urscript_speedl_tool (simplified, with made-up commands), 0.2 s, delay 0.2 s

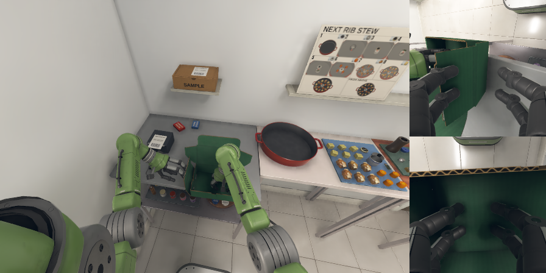R 88 736 373, 0 100 1, -99 0 16, 36, tips 19 -26 147, 18 26 146, -18 26 147, -18 -26 146. L -120 651 387, 68 73 -10, -72 69 10, 54, tips 18 35 147, 18 -35 147, -18 -35 147, -18 35 146. Base. Camera 754, 0 72 69, 100 0 0

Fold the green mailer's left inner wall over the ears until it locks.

right: speedl(in_tool([0.000, 0.000, 0.000, 0.00, 0.00, 0.00]), a=5)
right: rq_move(151)
right: set_thumb([0.000, 0.000, 0.000])
right: set_index([0.000, 0.000, 0.000])
right: set_middle([0.000, 0.000, 0.000])
right: set_ring([0.000, 0.000, 0.000])
left: speedl(in_tool([0.013, -0.056, 0.112, -0.15, 0.01, -0.01]), a=5)
left: rq_move(145)
left: set_thumb([0.000, 0.000, 0.000])
left: set_index([0.000, 0.000, 0.000])
left: set_middle([0.000, 0.000, 0.000])
left: set_ring([0.000, 0.000, 0.000])
set_base([0.000, 0.000, 0.00])
